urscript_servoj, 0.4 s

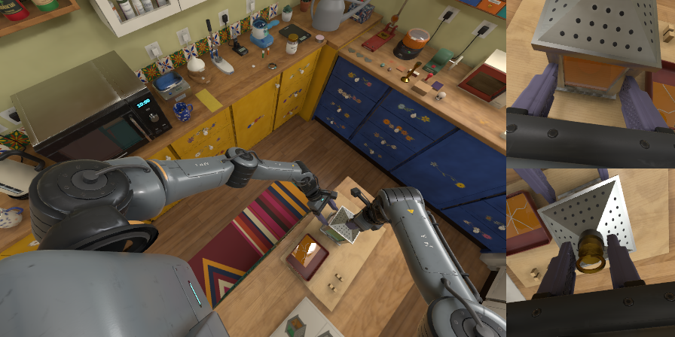R joints 81 -1 -124 45 -59 17 -129, 589 -74 201, 0 0 -100, 100 5 0, 39. L joints 48 9 -82 32 -29 27 -151, 574 -8 103, 19 -77 -61, -97 -24 0, 74. Torso joints 787. Base. Camera 195 50 958, 25 35 -90, 81 -58 0
servoj([1.4119, -0.0243, -2.1712, 0.7808, -1.0213, 0.2898, -2.2515]) # right
rq_move(149) # right
servoj([0.8374, 0.1547, -1.4329, 0.5639, -0.5086, 0.4636, -2.6361]) # left
rq_move(54) # left
set_torso([0.787])
set_base([0.000, 0.000, 0.0000])

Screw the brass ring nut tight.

servoj([1.4205, -0.0211, -2.1886, 0.7953, -1.0038, 0.2995, -2.3115]) # right
rq_move(254) # right
set_base([0.000, 0.000, 0.0001])
